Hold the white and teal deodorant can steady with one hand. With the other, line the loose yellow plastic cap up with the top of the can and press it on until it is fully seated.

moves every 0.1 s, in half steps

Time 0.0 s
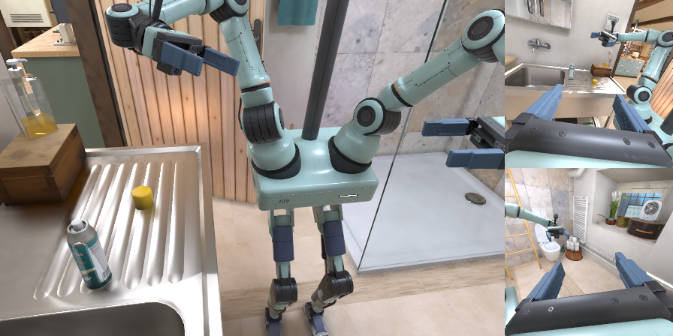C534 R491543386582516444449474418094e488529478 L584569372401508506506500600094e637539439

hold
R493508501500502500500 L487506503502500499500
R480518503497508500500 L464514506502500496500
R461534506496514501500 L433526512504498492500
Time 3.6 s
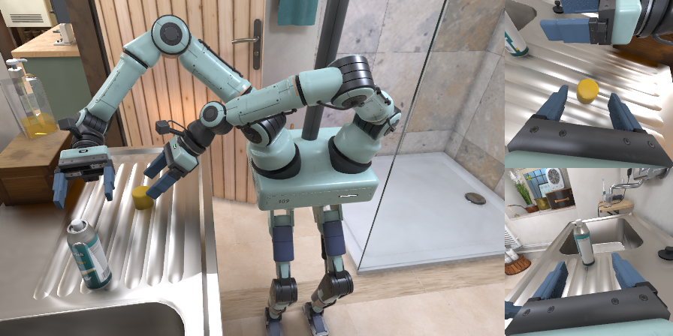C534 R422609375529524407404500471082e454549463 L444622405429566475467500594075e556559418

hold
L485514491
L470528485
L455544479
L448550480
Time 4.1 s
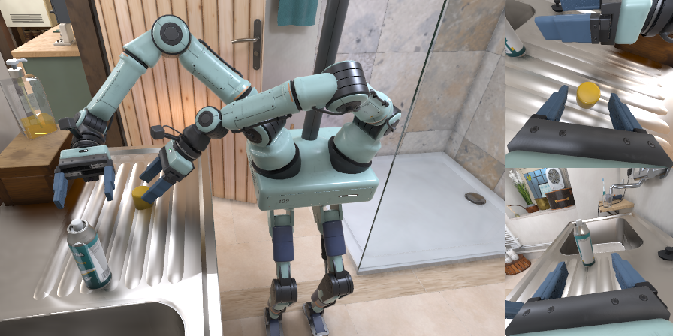C534 R422609375529524407404500471082e454549463 L440625404429566475467500594075e553563417

L456542484
L468530489500500503500
hold
hold
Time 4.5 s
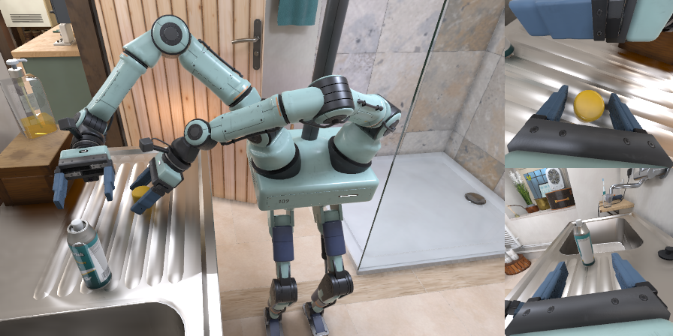C534 R422609375529524407404500471082e454549463 L434631402429566475467500594075e548569418

hold
L499500498
hold
L499500498500500500460
L500500500500500500460
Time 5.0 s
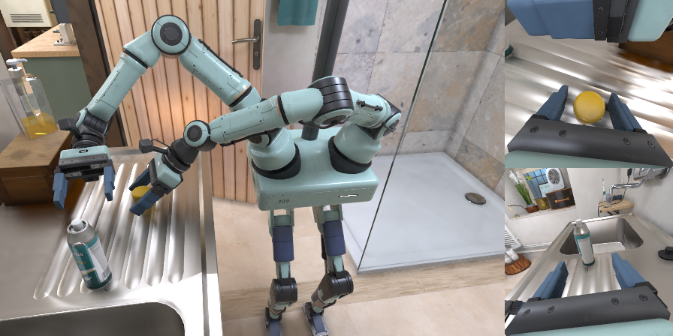C534 R422609375529524407404500471082e454549463 L434631401428565475467500594075e547570418

L500500500500500500460
L500500500500500500460
L500496500500500500490
L506478501500500500490
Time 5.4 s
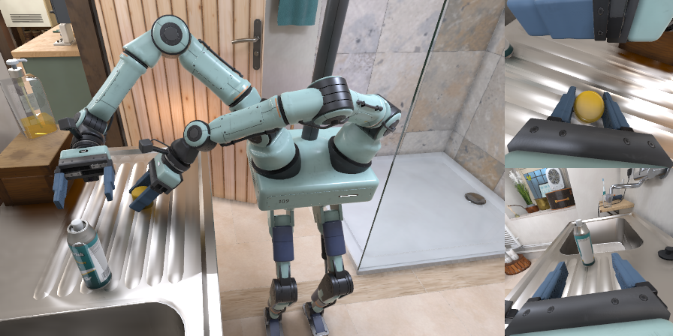C534 R422609375529524407404500471082e454549463 L434631401428565475467500594048e547570418

L516452500500502500490
L533422499
L550402498
L570396498500504500500
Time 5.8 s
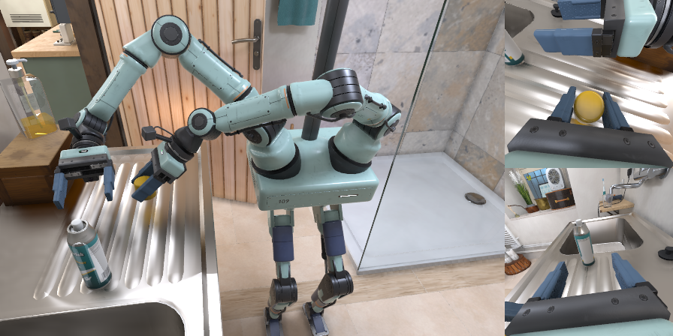C534 R422609375529524407404500471082e454549463 L438621401428565476468500595048e553564417

L584400497
L597406497500506497500
R503500498 L601408498500506497500
R510502484 L603410497502506499500
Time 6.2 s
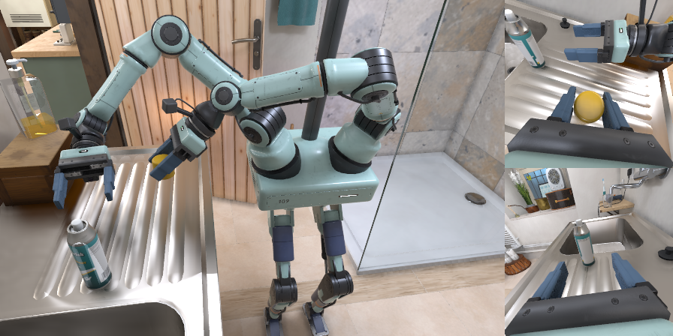C534 R422609375529524407404500471082e454549463 L452605401428565477470500595048e568553415

R521506465 L603412497500506500500
R532512441e496502475 L597418497
R541516426e493504469 L587428497500504500500
R539516430e493506469 L570442498
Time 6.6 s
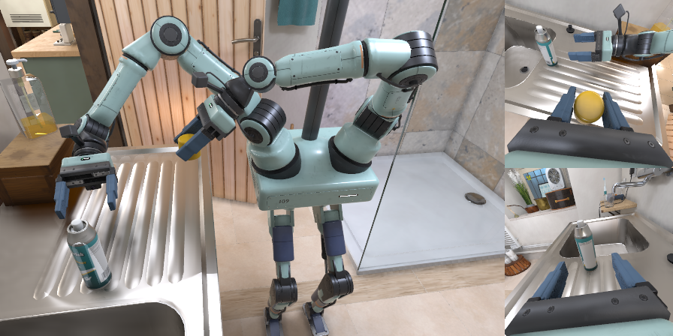C534 R426610367529524407405500470082e453549460 L468591400427565479472500596048e585545415

R532512444 L554456498502504499500
R519508467 L533472499
hold
L506494501
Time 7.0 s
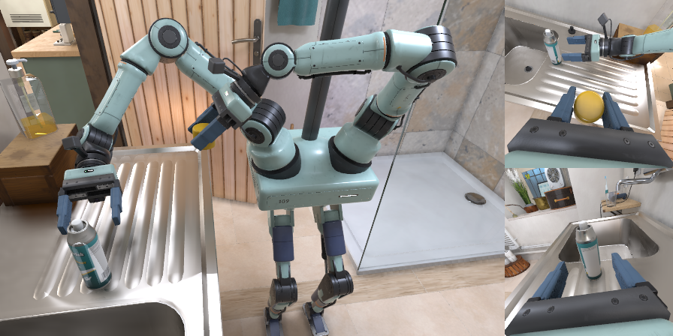C534 R430612360529524407404500470082e452550457 L475586400427565480474500597048e592544415

hold
hold
hold
R507506474500500500492
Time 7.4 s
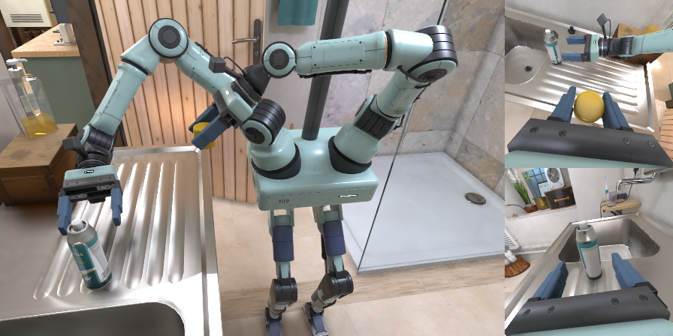C534 R430612360529524407404500471080e452550457 L475585400427566481474500597048e593544416

R515514445
R524522412
R528526401
R525522416
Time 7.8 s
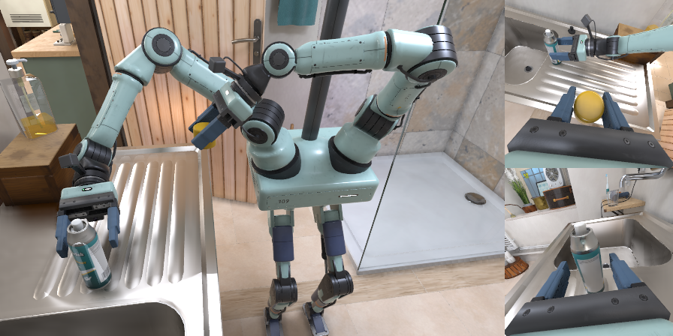C534 R433614349529524407405500470074e448555453 L475585400427566481474500597048e593544416

R519516441e487522467
R509508467e494510479
hold
hold
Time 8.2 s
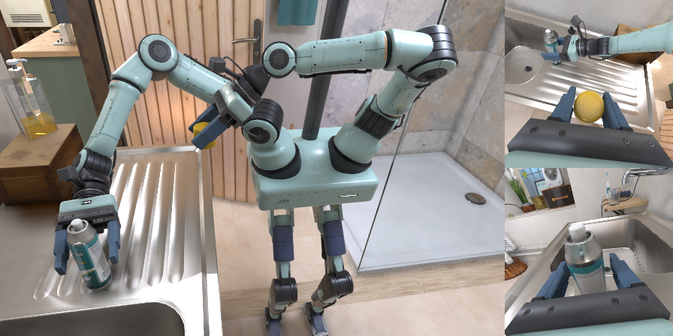C534 R436616341529524407404500470074e447558449 L475585400427566481474500597048e593544415

hold
hold
R500500500500500500460
R500500500500500500460
R500500500500500500460
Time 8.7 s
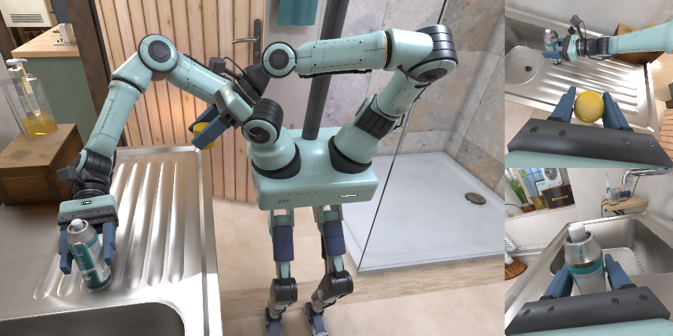C534 R436616341529524407404500470058e446558449 L475585400427566481474500597048e593543415

R501500502500500500490
R502492503500500500490
R506478508500500500490
R523466522
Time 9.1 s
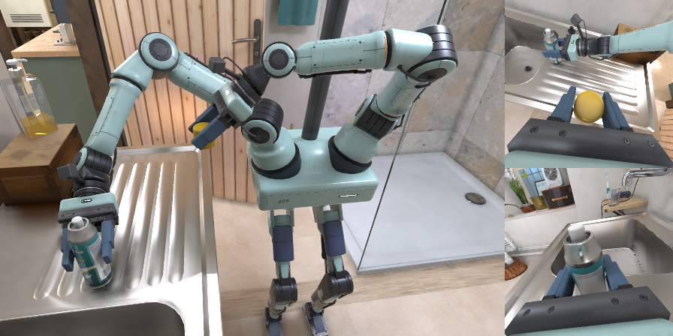C534 R436615342529524407404500471052e447557450 L475585400427566481474500597048e593544415

R546464545
R565474566e558430531
R578486578e564430528
R583496585 L494502489
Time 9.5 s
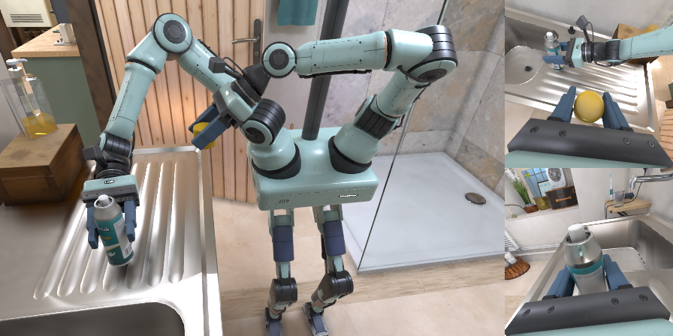C534 R444611350528524407404500471052e455547454 L475586400427566481474499597048e593544415

R586502585 L482502474
R577514577 L463506450500502500500
R562526561 L445508428498504501500
R542534540 L431510414498506501500
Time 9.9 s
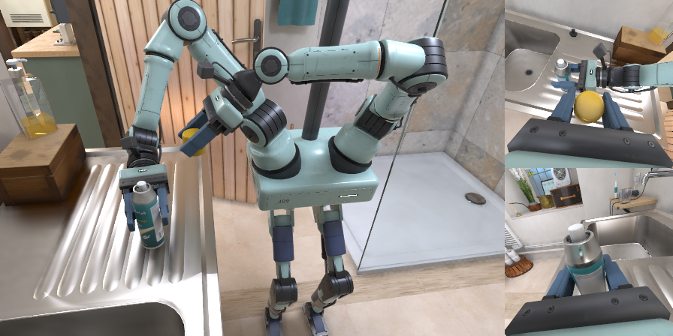C534 R458613364528524407404500471052e464539457 L469586392427565482476500597048e588548412

R524532524 L424510405498506501500
R513524513 L425512406500506500500
L433512413497506500500
L447516427
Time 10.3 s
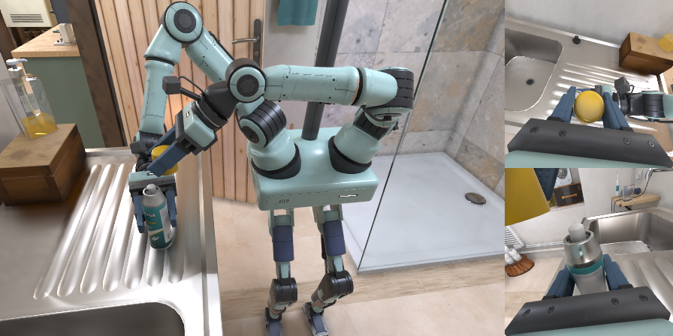C534 R460616366529524407404500471052e461541459 L457588378426566484479500598048e574560406

L460520447498504501500
L475518466
L487512480
L494506492500500500500
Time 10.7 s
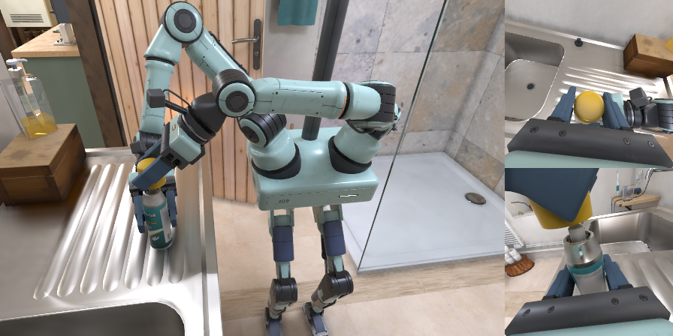C534 R460616366529524407404500471052e461541459 L453591372426565485481500598048e566567406

hold
hold
hold
L497510500
L494520499
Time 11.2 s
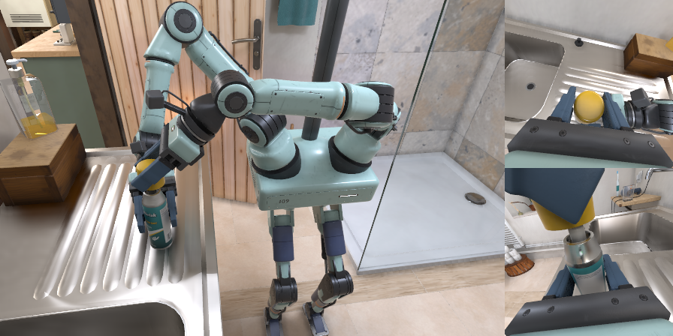C534 R460616366529524407404500470052e461541459 L453591372426565485480500598048e566567406

L494532499
L497536500
L498538501
L500534500
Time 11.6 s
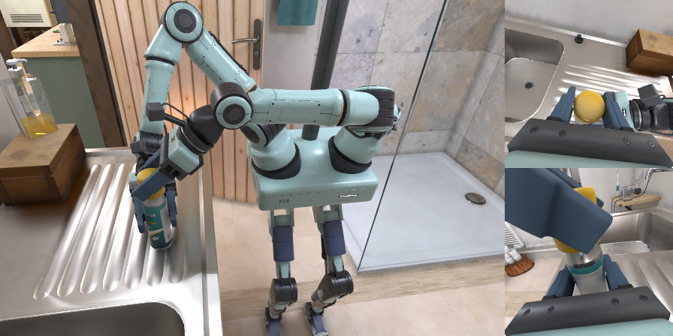C534 R460616366529524407404500470052e461541459 L452597372426565485480501598049e566569405

L500532500
L502526499
L500524500
L500522500
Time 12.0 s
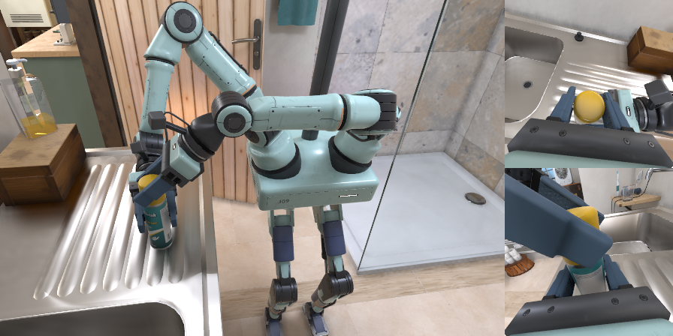C534 R460616366529524407404500470052e461541459 L452600372425565485480500598049e567570404

L500526500
L499530498
L498534501
L498538501
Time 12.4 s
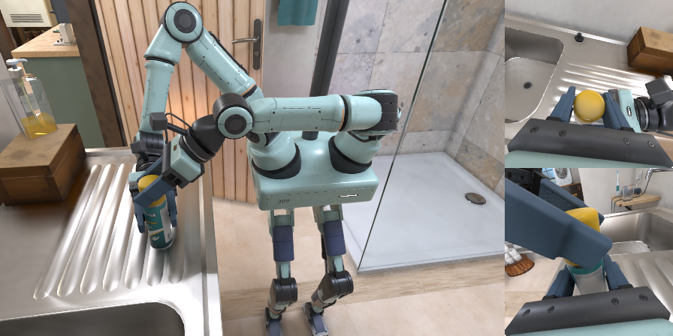C534 R460616366529524407404500471052e461541459 L452600372425564484480501598049e567570403

hold
hold
hold
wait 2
L498522501
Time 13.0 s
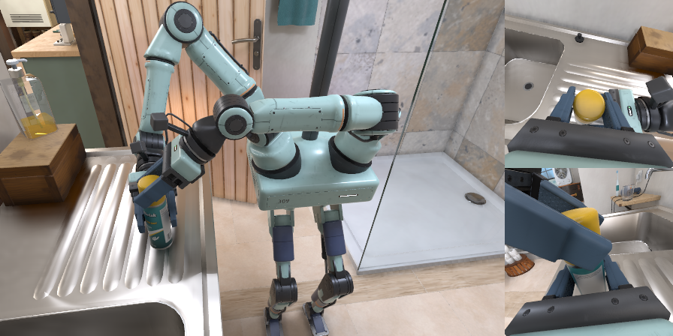C534 R460616366528524407404500471052e461541459 L452601372424563484480502598049e568570403

L498510501
L498502501
L498496501
hold
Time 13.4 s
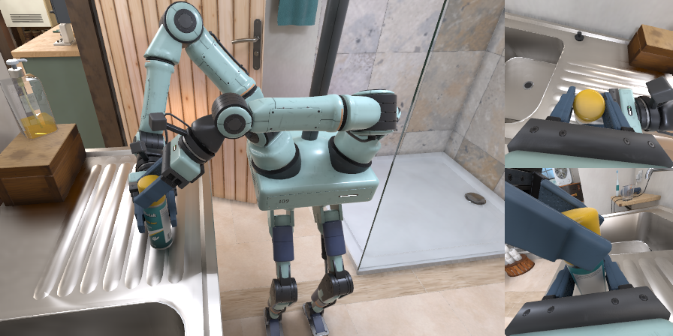C534 R460616366529524407404500471052e461541459 L452601372426565484481502598049e567570404

hold
hold
L498496501
R501502502500500500530 L498498501503500500526
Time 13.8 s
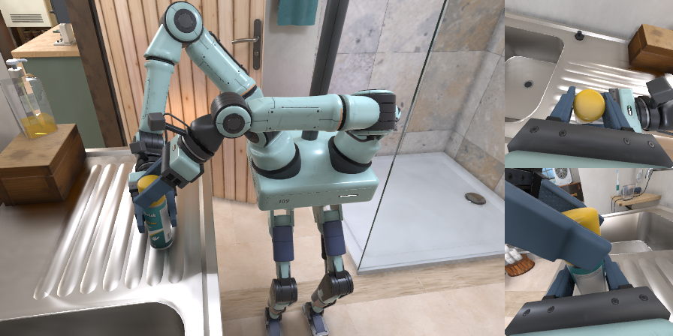C534 R460616366529524407404500470052e461541459 L452601371426566484480501598049e567570404

hold
hold
L500502500
R498500504 L503500500
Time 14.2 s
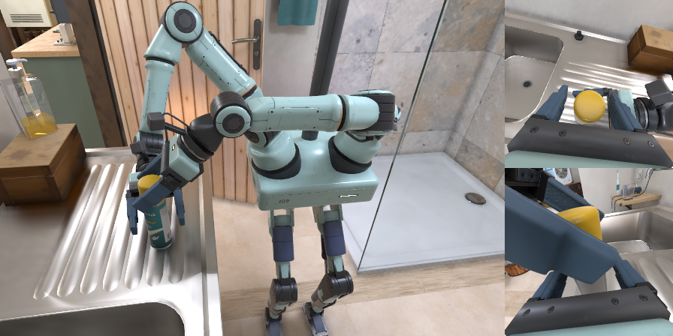C534 R460617366529524407404500470082e461541459 L452600372426566485481500598075e566570404

R492494525e514488502 L521484504
R483486552e529476508 L542464508
R473474585e548464513 L570436513
R470466606 L588420517
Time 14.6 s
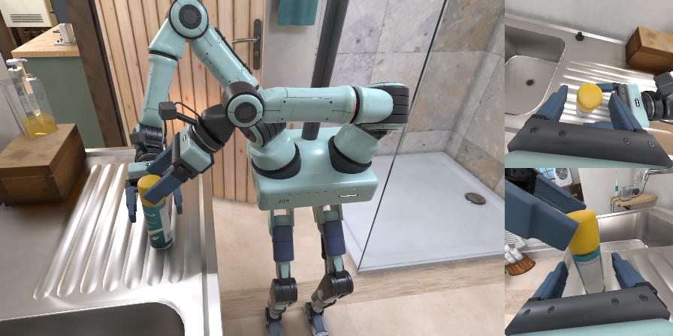C534 R457614375528524407404500471082e465538460 L459594373426565485480500598075e572567403

R470464606 L586416518
R474466592500500500500 L572428517
R482476561 L547452511
hold
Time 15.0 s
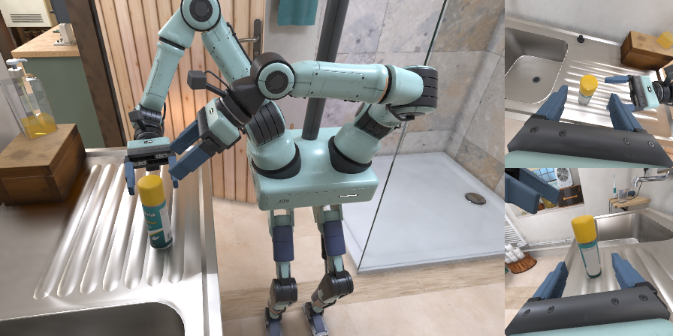C534 R453609388528524407404500471082e473533463 L470583375426565485480500598075e584559404

hold
R500498503
hold
hold
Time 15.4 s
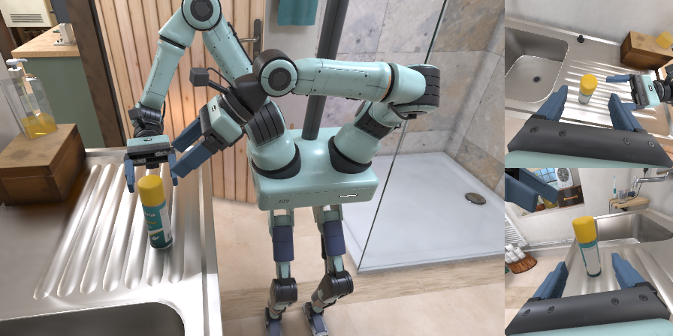C534 R453609389528524407404500471082e474533464 L471583375426566485480500598075e585558404

hold
hold
hold
hold
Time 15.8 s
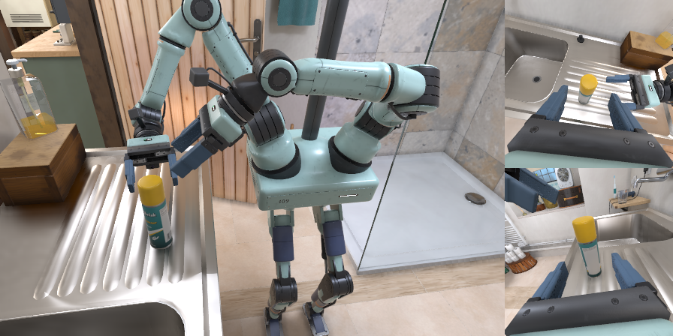C534 R453609389528524407404500471082e474533464 L471583375426566485481500598075e585558404

hold
hold
hold
hold
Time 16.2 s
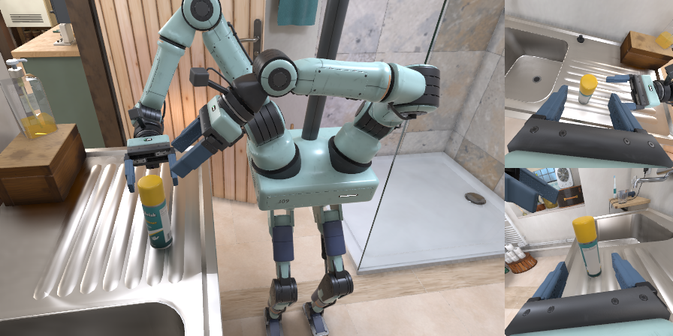C534 R453609389528524407404500471082e474533464 L471583375426566485481500598075e585558404

done
